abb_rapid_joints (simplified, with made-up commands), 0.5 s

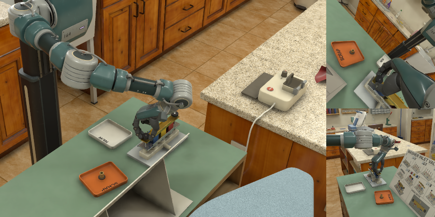R joints 88 17 -106 60 114 -108 -152, 539 -98 961, -1 0 -100, -97 -24 1, 19, tips 16 30 124, 24 63 125, 6 64 125, -10 41 63, -21 40 57. Torso joints 753. Base. Camera 1312 -1154 2045, -45 67 -59, 81 59 5
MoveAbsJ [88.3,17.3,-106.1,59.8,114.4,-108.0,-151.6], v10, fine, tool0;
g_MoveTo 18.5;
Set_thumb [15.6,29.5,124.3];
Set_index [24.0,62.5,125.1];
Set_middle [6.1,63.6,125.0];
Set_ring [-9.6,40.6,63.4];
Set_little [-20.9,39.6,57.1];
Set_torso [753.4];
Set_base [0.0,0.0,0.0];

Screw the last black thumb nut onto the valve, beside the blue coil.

MoveAbsJ [86.4,30.6,-101.1,67.0,127.8,-87.9,-109.3], v150, fine, tool0;
g_MoveTo 3.7;
Set_thumb [16.6,41.5,121.3];
Set_index [22.9,56.0,123.5];
Set_middle [6.3,58.7,123.2];
Set_ring [-9.5,40.6,58.1];
Set_little [-21.1,40.9,53.2];
Set_torso [752.4];
